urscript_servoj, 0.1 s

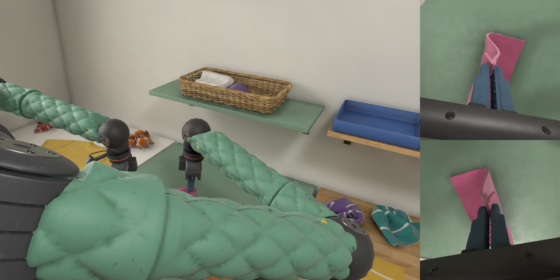R joints 58 39 -72 113 -112 90 124, 675 -84 939, 0 10 -99, -82 -56 -6, 4. L joints 70 43 -93 128 -118 84 32, 558 84 939, 9 -4 -100, 82 57 5, 4. Torso joints 795. Base. Camera -31 -546 1558, 77 43 -46, 50 -87 3
servoj([1.0079, 0.6836, -1.2638, 1.9646, -1.9610, 1.5692, 2.1628]) # right
rq_move(245) # right
servoj([1.2184, 0.7551, -1.6234, 2.2423, -2.0542, 1.4578, 0.5516]) # left
rq_move(245) # left
set_torso([0.795])
set_base([0.000, 0.000, 0.0000])

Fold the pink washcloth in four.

servoj([1.0011, 0.6974, -1.2839, 1.9710, -1.9542, 1.5723, 2.1660]) # right
rq_move(255) # right
servoj([1.1932, 0.7456, -1.6273, 2.2408, -2.0566, 1.4380, 0.5619]) # left
rq_move(255) # left
